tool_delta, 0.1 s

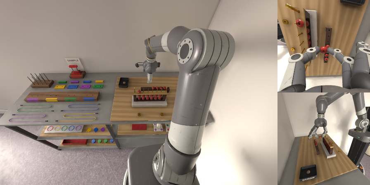R 78 569 630, 0 100 6, -2 -6 100, 22, tips 0 -24 175, 30 107 170, 0 21 177, -30 106 171. Base. Camera 774, 0 76 65, 100 0 0

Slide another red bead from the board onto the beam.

R522459487501500500485t500507497i500496502m500489496r500494504 B500500500
